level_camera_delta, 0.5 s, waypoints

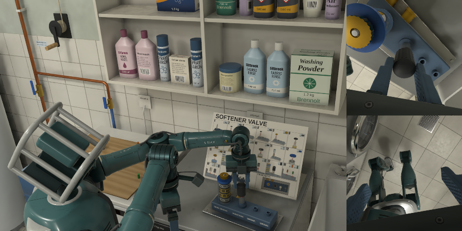R -71 747 845, 0 100 0, 20 0 -98, 110. L 177 937 1236, 0 100 0, 100 0 -7, 33. Base. Camera 1092, -4 45 89, 100 9 0

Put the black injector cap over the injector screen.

R500500500 L502505504501500500494 B500500500
